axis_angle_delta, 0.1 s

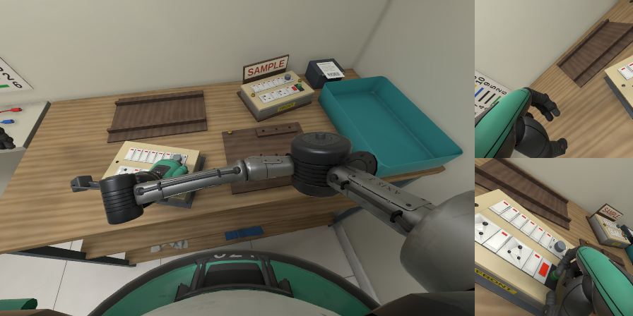R 330 170 60, 2 2 -100, 98 -19 1, 14, tips 17 26 107, 18 67 105, 6 43 74, -10 41 66, -22 39 60. L 356 519 193, 1 -1 -100, -100 1 -1, 36, tips 15 -21 125, 24 -73 125, 7 -72 125, -10 -41 66, -22 -39 60. Base. Head -2 53. Camera 108 -3 529, 55 -2 -84, -3 -100 0

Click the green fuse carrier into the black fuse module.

right position: -0.1 -0.1 -0.8; rotation: -0.37 0.93 0.05 1.0; gripper: 1.5; thumb: 0.0 0.0 0.0; index: -0.1 0.2 0.5; middle: 0.0 0.0 0.0; little: 0.0 0.0 0.0
left position: 0.1 0.1 -0.1; rotation: -0.61 0.79 -0.12 0.1; gripper: 3.6; thumb: 0.0 0.1 0.0; index: 0.0 -0.1 0.1; middle: -0.1 0.0 0.1; ring: 0.0 0.0 0.0; little: 0.0 0.0 0.0
base: 0.0 0.0 0.0
head: 0.1 0.0
